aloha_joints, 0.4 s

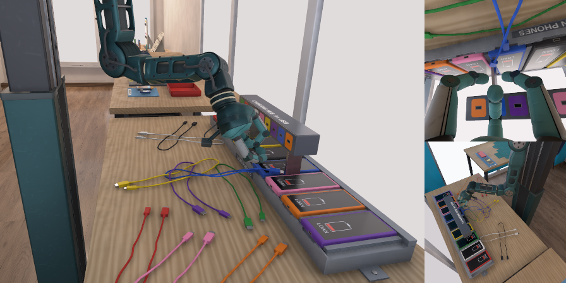R joints 40 -3 101 -19 -67 -68, 418 -263 107, 71 -13 -70, 56 71 43, 28, tips 0 -22 145, 20 11 152, 19 -11 99. Torso joints 825. Base. Camera 61 -925 412, 29 89 -36, 95 -30 4
[0.705, -0.050, 1.758, -0.339, -1.175, -1.181, 0.19, 0.000, -0.022, 0.145, 0.020, 0.011, 0.152, 0.019, -0.011, 0.099, 0.825, 0.000, 0.000, 0.000]

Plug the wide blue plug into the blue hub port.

[0.622, 0.038, 1.641, -0.413, -1.342, -1.015, 0.19, 0.000, -0.022, 0.145, 0.020, 0.012, 0.152, 0.019, -0.011, 0.099, 0.825, 0.000, 0.000, 0.000]
